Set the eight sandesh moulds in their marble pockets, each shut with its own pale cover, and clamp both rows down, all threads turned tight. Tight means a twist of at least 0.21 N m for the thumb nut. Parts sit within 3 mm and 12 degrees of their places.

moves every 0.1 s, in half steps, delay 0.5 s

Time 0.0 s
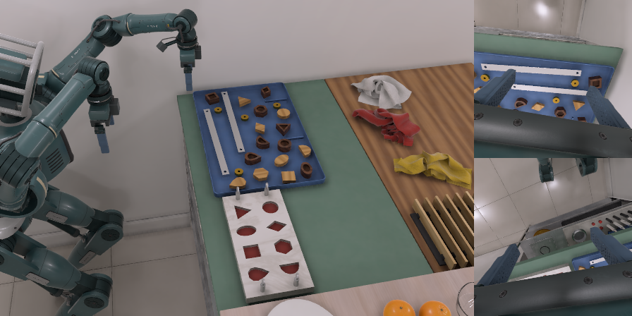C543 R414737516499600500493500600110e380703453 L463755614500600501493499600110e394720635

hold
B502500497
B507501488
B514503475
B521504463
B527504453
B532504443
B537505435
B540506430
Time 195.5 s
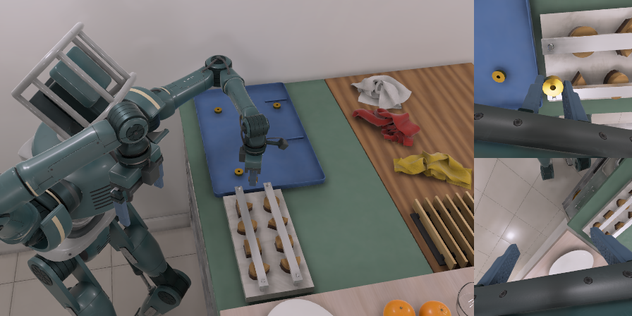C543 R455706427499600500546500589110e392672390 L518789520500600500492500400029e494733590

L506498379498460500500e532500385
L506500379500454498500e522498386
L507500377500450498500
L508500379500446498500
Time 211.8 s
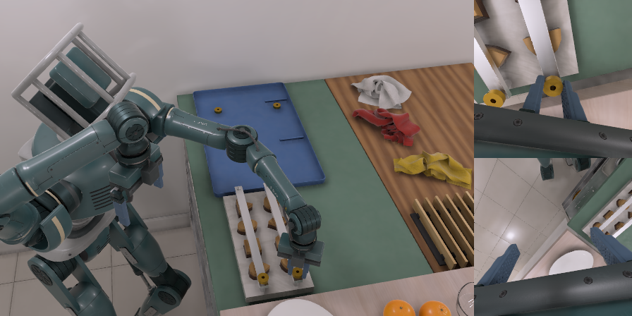C543 R455706427499600500546500589110e392672391 L546795445501600500595499470027e508736509

L502502500500598500500
L500502500500618500500
L500502500500616500500
L500502500500616500500
L500502500500616498500
L500502500500618498500
L500502500500616498500
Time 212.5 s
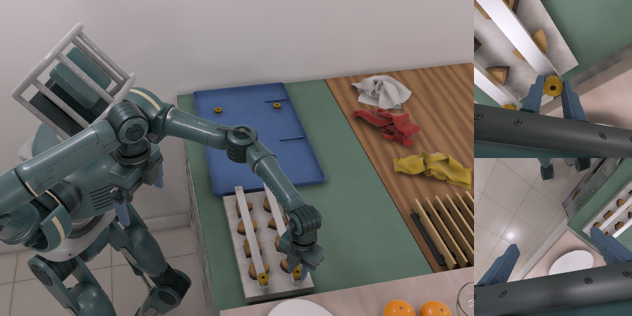C543 R455706427499600500546500589110e392672391 L546795445500600500564500423027e508736509

L500502502500616498500
L500502502500618498500
L500502502500618498500
L500502502501618498500
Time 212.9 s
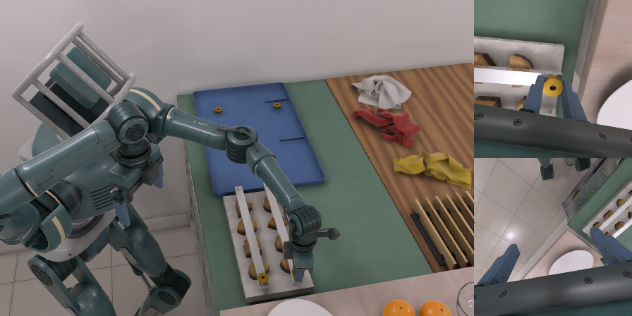C543 R455706427499600500546500589110e392672391 L546795445500600500482500402027e507736509

L502502501502618500500
L502502501502618500500
L502502501500616498500
L502502501500616498500
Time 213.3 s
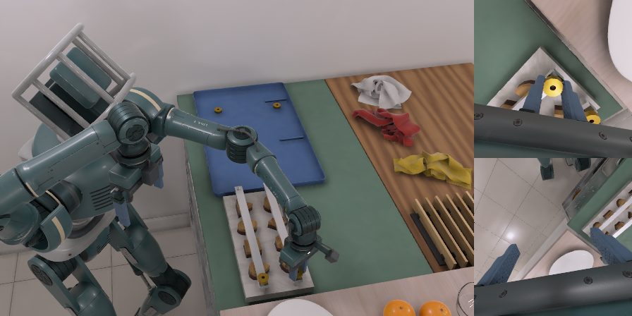C543 R455706426499600500546500589110e392672391 L546795444501600500414501450027e508736509

L502502501500618498500
L502502501500618498500
L502502501499618496500
L502502501499616496500
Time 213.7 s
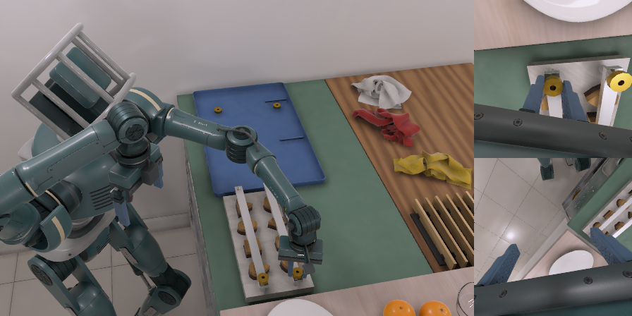C543 R455706427499600500546500589110e392672391 L546795444501600500406501534027e508736509

L502502501500616498500
L502502501500618498500
L502502500500620498500
L502502500500610498500
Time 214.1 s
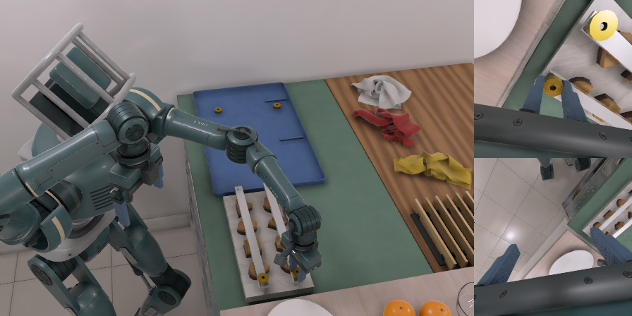C543 R455706427499600500546500589110e392672391 L546795445501600499466501594027e508736509

L502502500500568498500
L502502500500526498500
hold
hold
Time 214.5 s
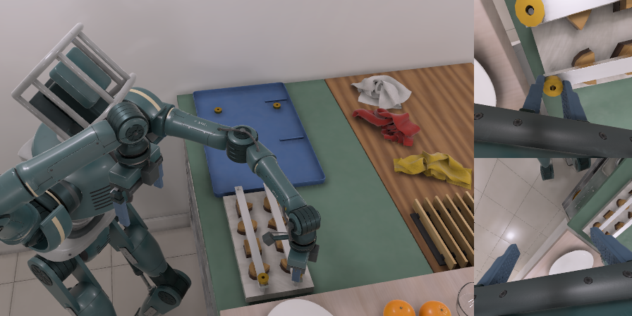C543 R455706427499600500546500589110e392672391 L546795445501600499550500587027e508736510

hold
hold
hold
L502502500500500500515
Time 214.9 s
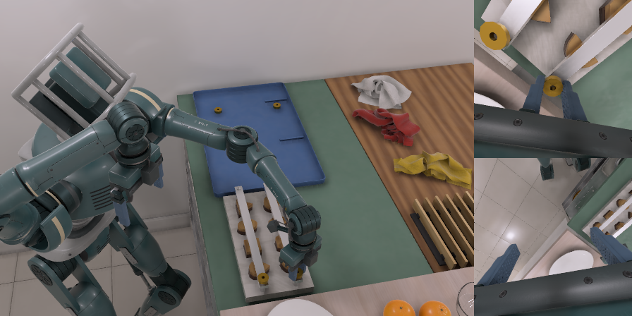C543 R455706427499600500546500589110e392672391 L546795445501600499574500567027e508736510

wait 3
L500496500
L497482511500504500500
L492466527500508500500
L482460560500512500500
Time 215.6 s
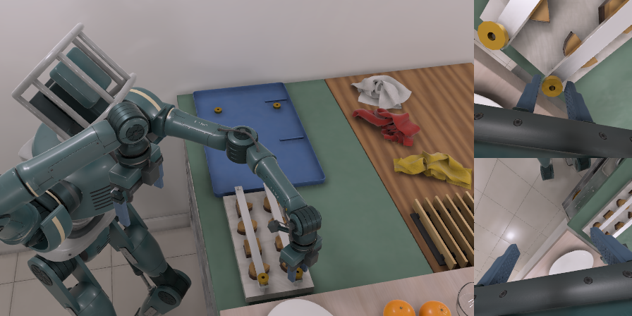C543 R455706427499600500546500589110e392672391 L546796445500600499574500567042e508737509

L473468591500514500500
L467480611500506500500
L465490618500496500500e508490634
L465494620500490502500e495490631
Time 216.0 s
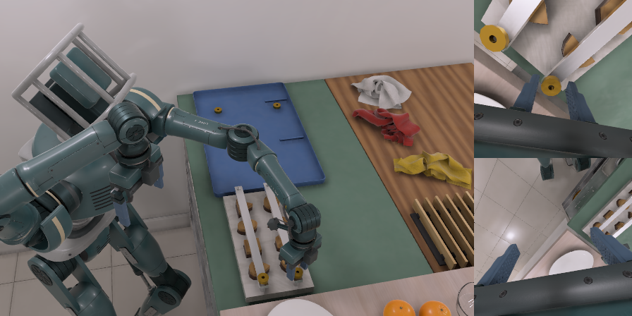C543 R455706426499600500546500589110e392672391 L545791449501600499577500564042e509735514

L463498620500486502500
L463502618500480502500
L465502618500476502500
L465502620502472501500
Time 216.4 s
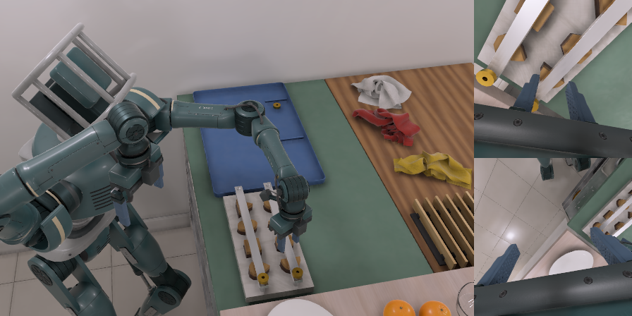C543 R455706427499600500546500589110e392672390 L538787469502600499579499562042e514732541

L463502620502468501500
L463500620500462502500
L463500618500460502500
L463502618502454501500
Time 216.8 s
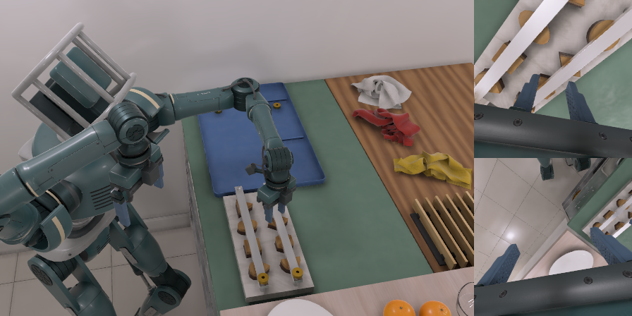C543 R455706427499600500546500589110e392672391 L531787495502600498570500572042e508732567

L464502622502450501500
L466502622500446502500
L463500620500442502500
L464500616500438502500
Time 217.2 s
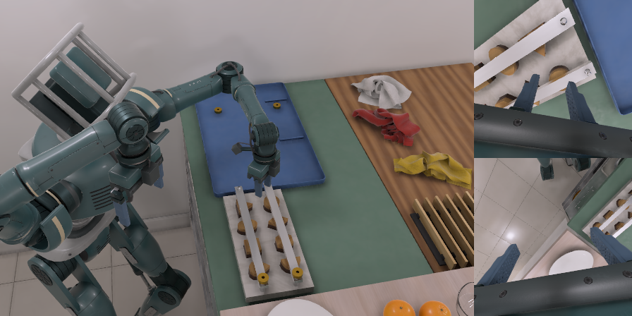C543 R455706427499600500546500589110e392672391 L522786520502600499549500587042e494733590

L464500616500434502500e383508545
Re500502502 L463500620500432502500e381512535
L463500620500430502500e382510524
L465500618502428500500e390504514
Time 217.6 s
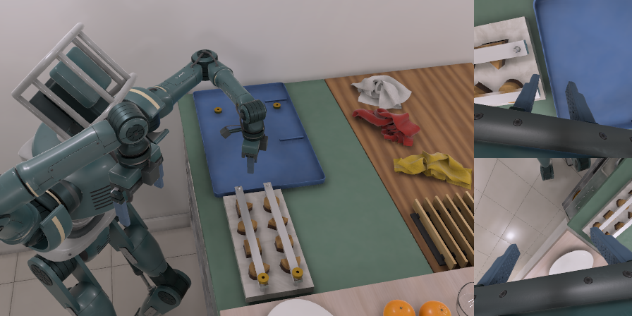C543 R455706427499600500546500589110e392672391 L514787546501600499511500599042e471734608

L464502616502428500500e404504503
L464502616500428502500e413506498
L465502618500426502500e420504495
L465500618500428502500e432506492
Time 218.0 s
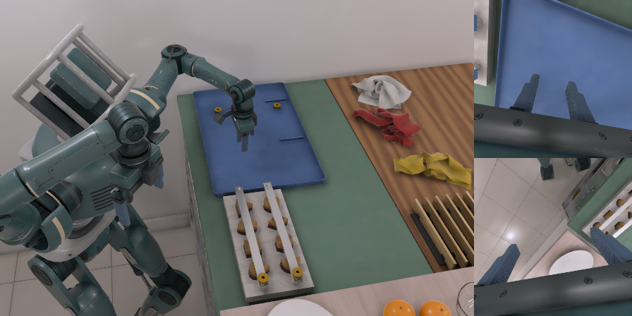C543 R455706427499600500546500589110e392672391 L506786571501600499461501592042e446735616

L465498618500428500500
L463504618500430500500
L464508616502432501500e469504493
L466522613502432501500
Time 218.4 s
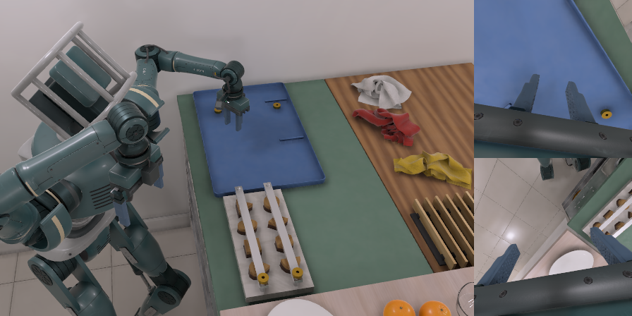C543 R455706427499600500546500589110e392672390 L498787597500600500418500558042e426737616

L469538608500434500500
L474558587500444500500
L482572560502458500500e506524501
L493564532502474500500e504524499
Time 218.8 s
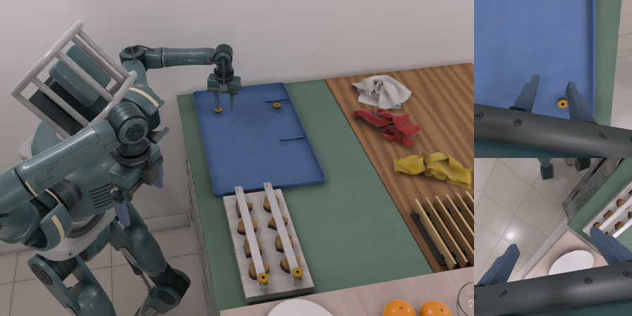C543 R455706426499600500546500589110e392672390 L490788622500600500400500509042e416737614

L499548513502488500500e504518499
L500528502
hold
L500500500
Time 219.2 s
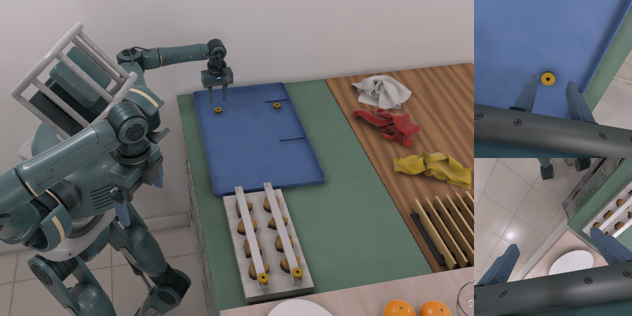C543 R455706427499600500546500589110e392672390 L484799641500600500406500467042e415740613

hold
hold
L505504503500498500500
L508508508500494500500
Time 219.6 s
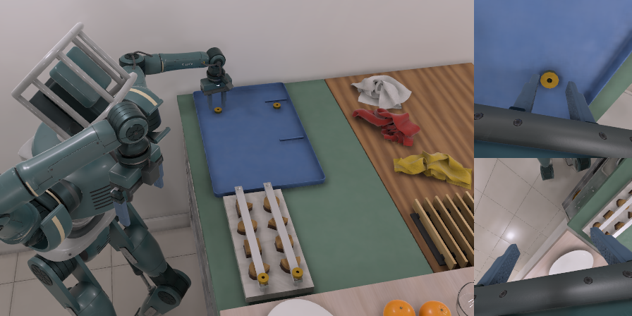C543 R455706427499600500546500589110e392672391 L484806642500600500407500462042e416742613

L506512507
L502514501
L500516500
L500516500
L500514500
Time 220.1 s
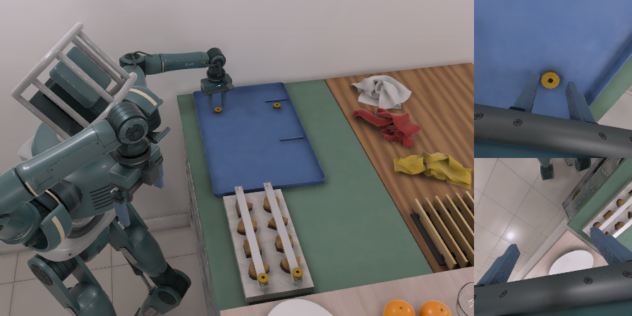C543 R455706427499600500546500589110e392672391 L485807643500600500408500460042e417743613

L500512500
hold
hold
hold
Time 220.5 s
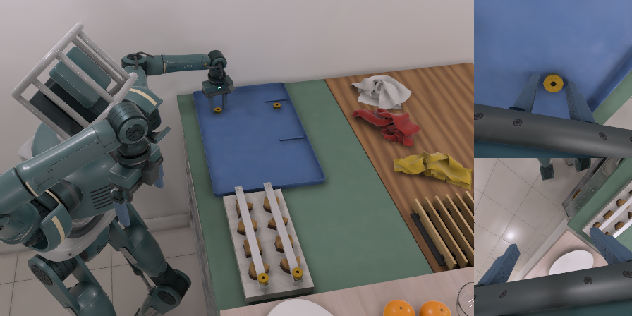C543 R455706427499600500546500589110e392672390 L485810644500600500408500460042e417743614

L500500500500500500476
hold
hold
hold
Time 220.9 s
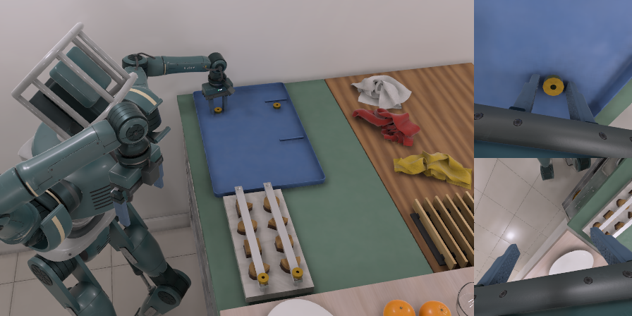C543 R455706427499600500546500589110e392672390 L485812644500600500408500460042e418744614

hold
hold
L500490500
L501466498e498494500
L505440486500496500500e496486501
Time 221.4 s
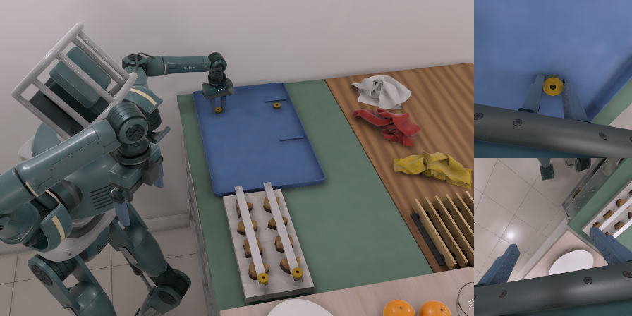C543 R455706427499600500546500589110e392672390 L485812644500600500408500460027e418744614

L512420466500482500500e499478502
L521416443499464502500e500480502
L530428419499446502500
L538452402499436502500
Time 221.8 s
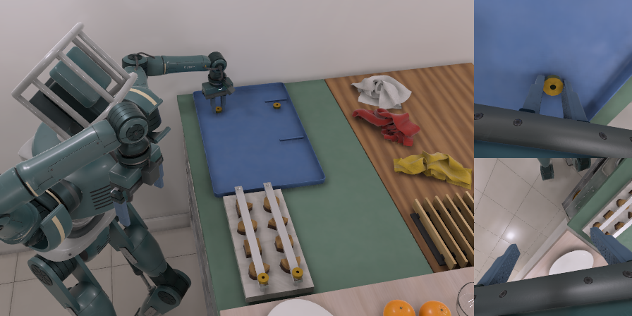C543 R455706427499600500546500589110e392672391 L485808643500600500408500460027e417743614

L542474393498434500500
L543488389498434500500e539506507
L543496389500434500500e545506508
L543500391500434500500e555502507
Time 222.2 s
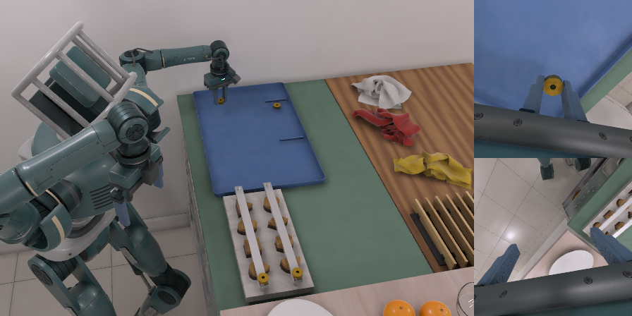C543 R455706427499600500546500589110e392672390 L490792632500600500421500438027e417739614

L543500389498436500500e565502505
Re500500500 L545500388498436500500e575498502
L545500388500432500500e584492500
L545500388500432500500e591494494
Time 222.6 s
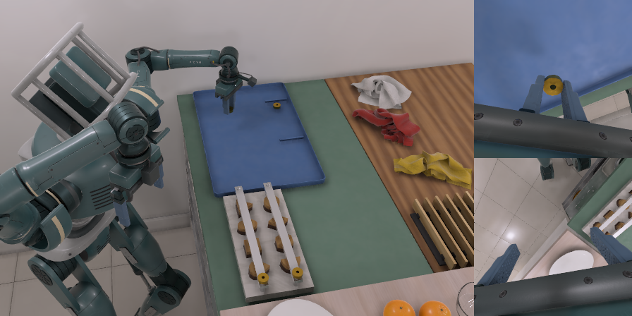C543 R455706427499600500546500589110e392672390 L499788608500600500460500408027e425739615

L543498389498432500500
L543500389498430500500
L543500389500428500500
L545500388500426500500
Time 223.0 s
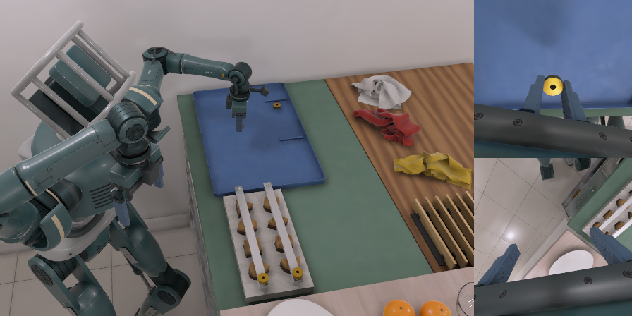C543 R455706427499600500546500589110e392672390 L509788584500600500507500400027e441738616

L544500386500420498500
L540502394500422498500
L539502404500428500500
L532504420500444500500
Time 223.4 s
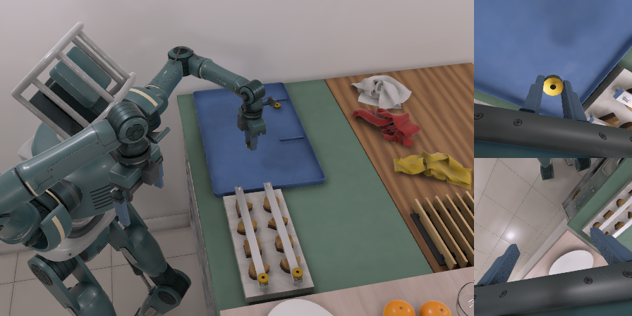C543 R455706427499600500546500589110e392672391 L518788560500600500555500416027e463735611

Re500500500 L521508443500468498500e545490458
L512508466500488498500
L507502486
hold
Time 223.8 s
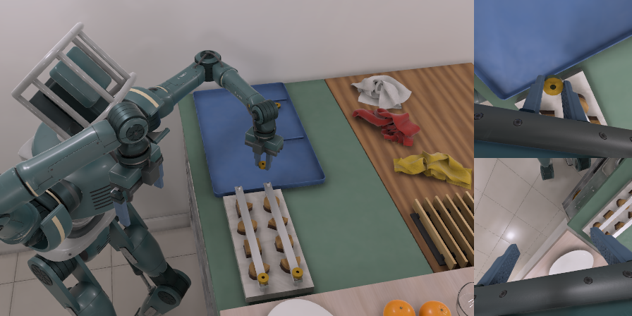C543 R455706427499600500546500589110e392672391 L527789537501600500591499459027e485733599

hold
hold
L496500501
L494504501
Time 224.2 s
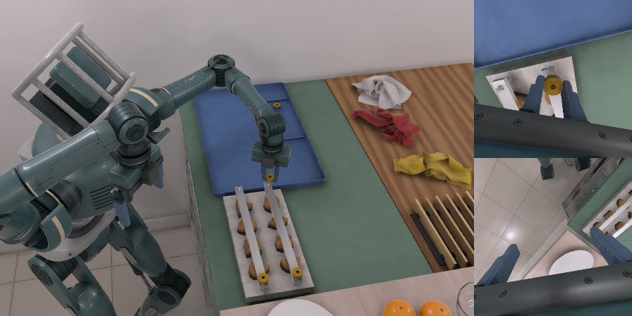C543 R455706427499600500546500589110e392672391 L531790529501600501596499472027e492731593

L492506502
L492506500
L496508499
L500512500
L500512502
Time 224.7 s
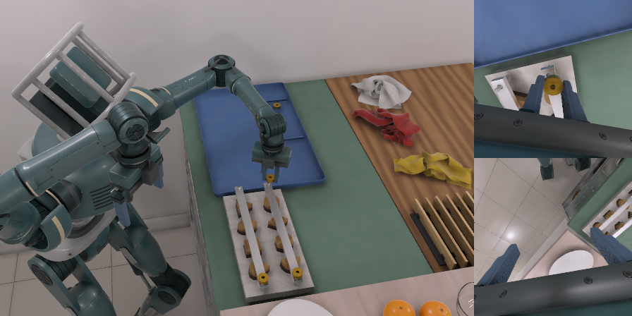C543 R455706427499600500546500589110e392672391 L530790529501600500596499472027e491731593

L500512500
L500512500
L500510500
hold
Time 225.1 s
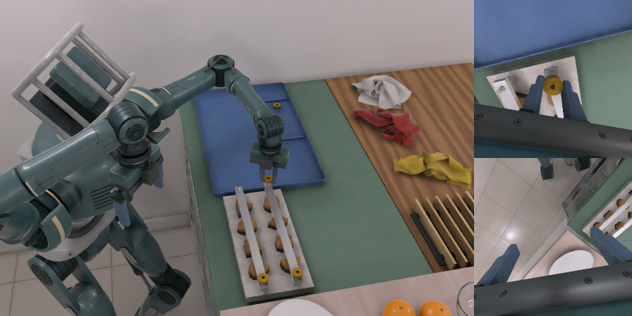C543 R455706427499600500546500589110e392672391 L529792529501600500596499472027e491732593

hold
hold
hold
hold
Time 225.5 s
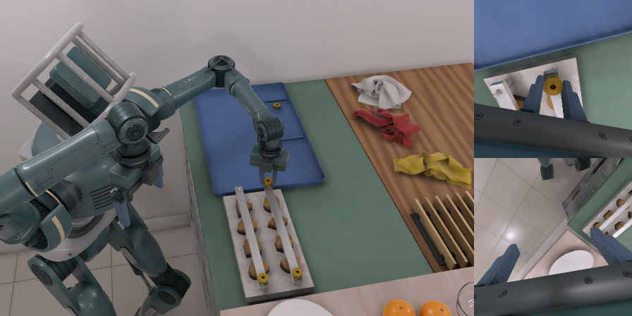C543 R455706427499600500546500589110e392672391 L529794529501600500596499472027e491732593

hold
L500502502500548500500
L500502502502596500500
L500502502502616500500
L500502502502618500500
L500502502502618500500
Re500500500 L500502502502618500500e502494500
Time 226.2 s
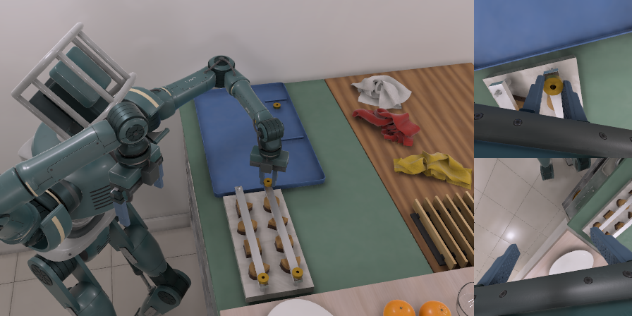C543 R455706427499600500546500589110e392672391 L529794529501600500591499459027e491733593

L500502502502618500500
L500502502502618500500
L500502502504618499500
L500502502503618497500
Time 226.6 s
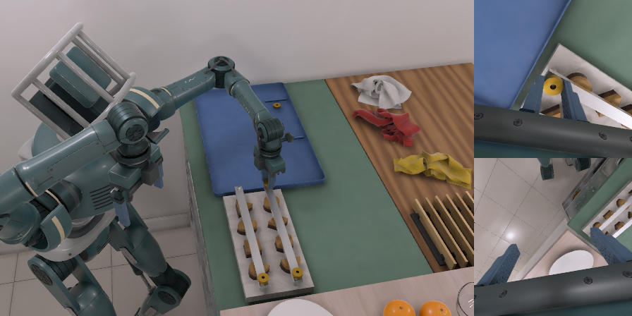C543 R455706427499600500546500589110e392672391 L529795529501600500528500404027e491733593

L502502500501618498500
L500502500502618500500e500498498
L500502500502618500500
L500502500502620500500
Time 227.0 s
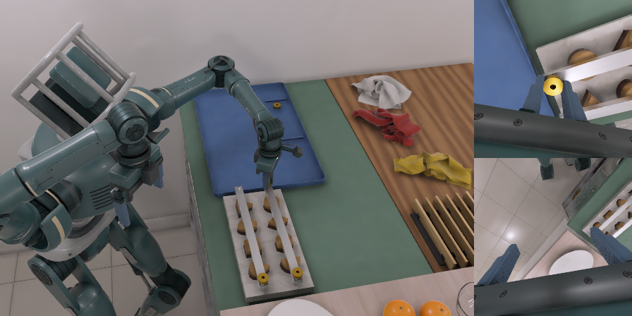C543 R455706427499600500546500589110e392672391 L529795529501600500445501417027e491733593

L500502500501618498500
Re500502500 L500502500501618498500e500494500
L500502500501618498500
L500502500501618498500
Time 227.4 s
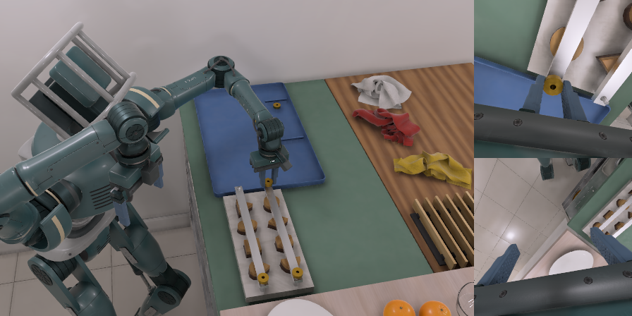C543 R455706427499600500546500589110e392672390 L529795529501600500401501490027e491733594

L500502500502618500500
L500502500502618500500
L500502500502618500500
L500502500502618500500
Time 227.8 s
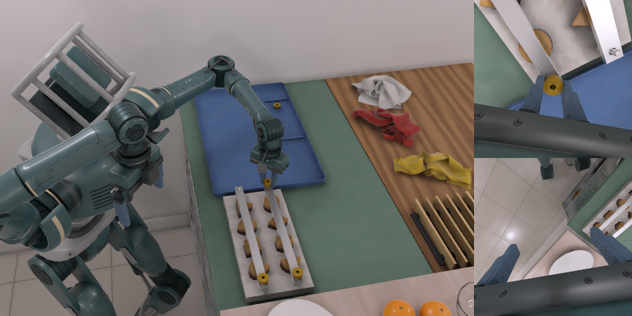C543 R455706427499600500546500589110e392672390 L529795529501600499429501570027e491732593

Re500500502 L500502500502620500500e502494500
L500502502502610500500
L500502502501570498500
L500502502501526498500
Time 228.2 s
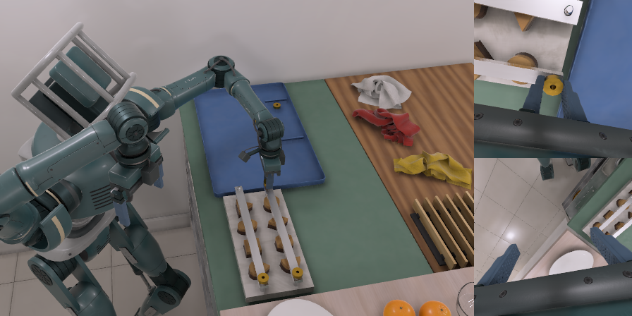C543 R455706427499600500546500589110e392672390 L529795529501600499518500598027e491733593

hold
hold
hold
L500500500500500500500
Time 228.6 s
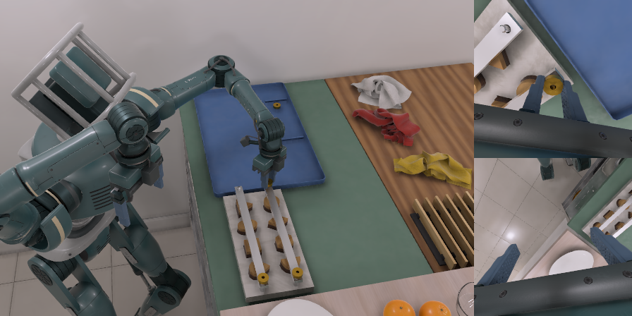C543 R455706426499600500546500589110e392672391 L529795529501600499574500568027e491732593

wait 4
L500500500500500500514
hold
hold
hold
L500490500
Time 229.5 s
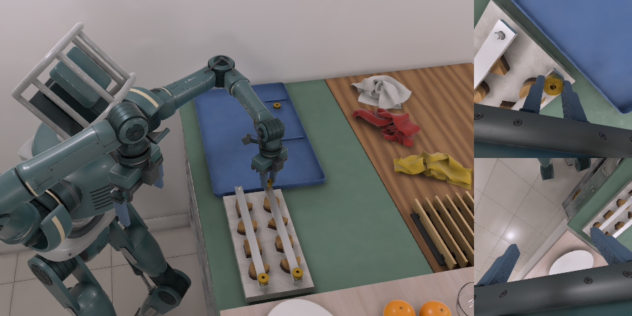C543 R455706427499600500546500589110e392672391 L529795529501600499574500567027e491732593

L500472502502498500500
L500458502
L498452500
L498460500
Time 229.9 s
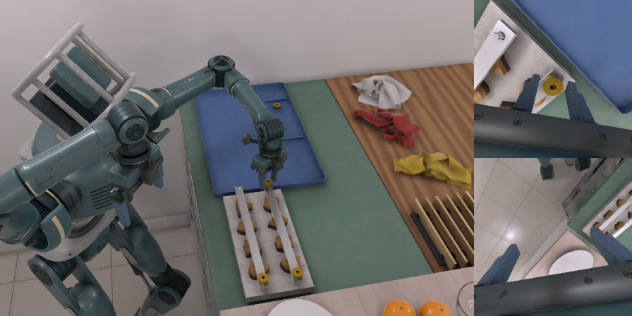C543 R455706427499600500546500589110e392672391 L529795529501600499574500567041e491732593

L500480500
hold
hold
hold
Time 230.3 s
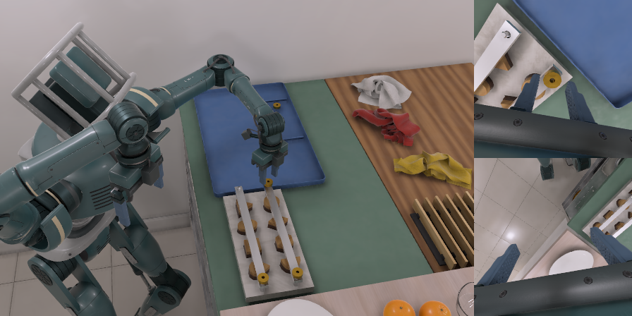C543 R455706427499600500546500589110e392672391 L529787529501600500574499567041e491731594

B499501500
B495506500
B490513500
B484520500
B479526500
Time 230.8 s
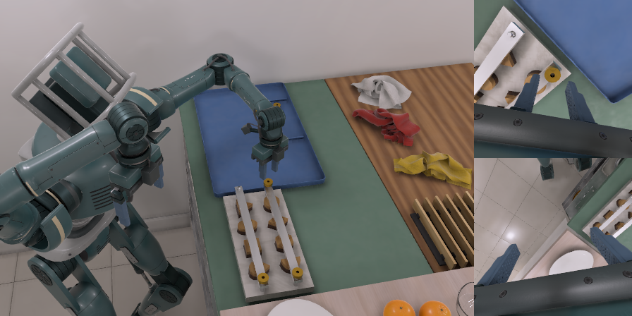C543 R455706427499600500546500589110e392672391 L529784529501600500574499567041e491730594

B475531500
B473533500
B473533500
B474533500
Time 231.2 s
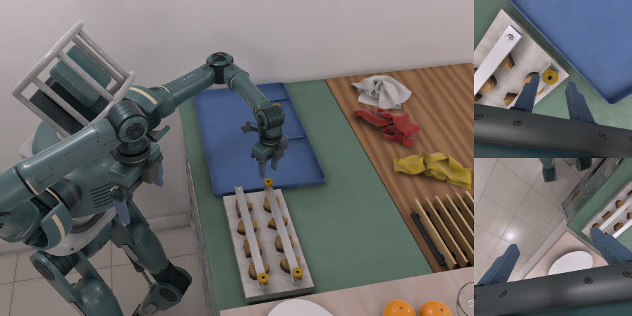C543 R454706431499600501546500589110e391672397 L528784533501600500574499567041e490730600

B476530500
B479526500
B483520500
B489514500
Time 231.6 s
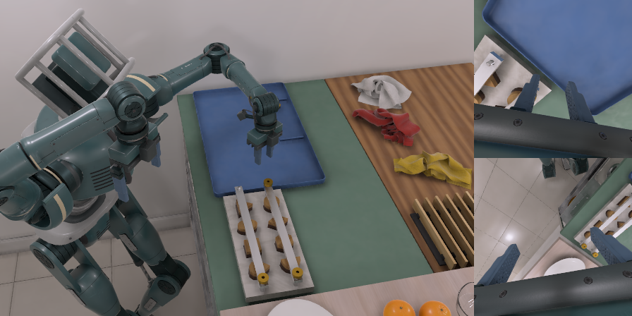C543 R450706448499600500546500589110e387672414 L525784551501600500574499567041e486730617

B495506500
hold
hold
hold
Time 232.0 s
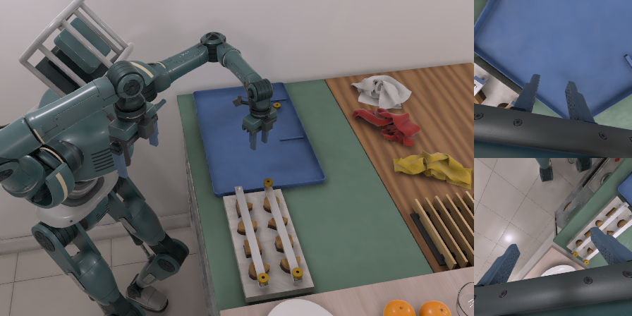C543 R447706464499600500546500589110e384672429 L522784566501600500574499567041e483731632

hold
L505500519500494500500
L512500540500484500500
L518500566500468500500
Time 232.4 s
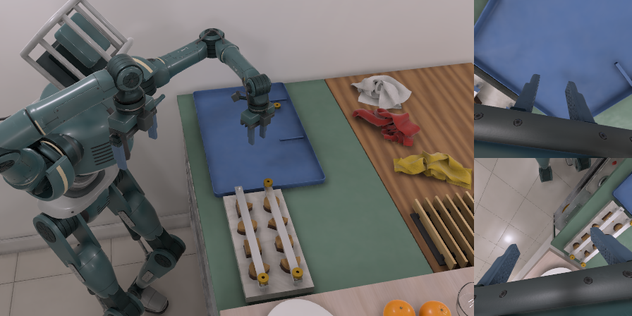C543 R447706467499600500546500589110e384672431 L521784569501600500574499567041e483731634

L522500583500454500500
L525500593500442500500
L525500595500432500500
L526500597500428502500
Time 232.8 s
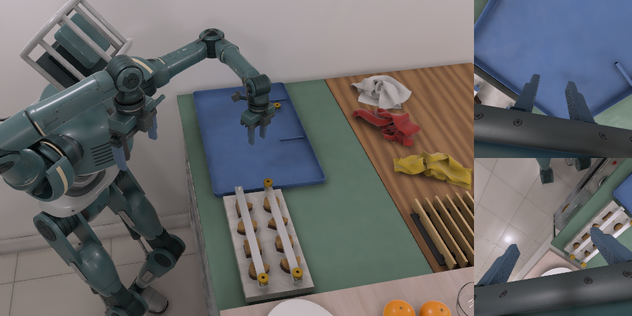C543 R447706467499600500546500589110e384672431 L522784572501600500572499570041e481731636

L527500596500428502500
L527502594500430500500
L525502595500430500500
L525502595500428500500
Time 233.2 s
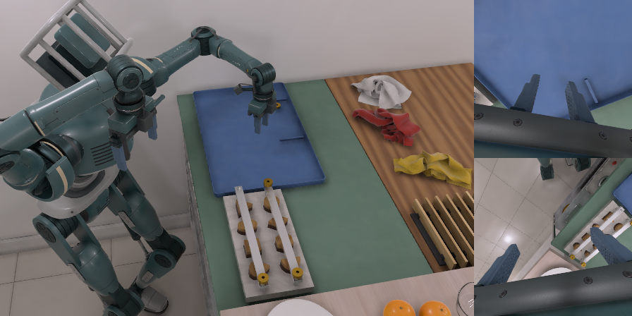C543 R447706467499600500546500589110e384672431 L526784590501600500542500591041e472733643

L527504596502428500500
L527508594502428500500
L527512594500428500500
L527520592500428500500
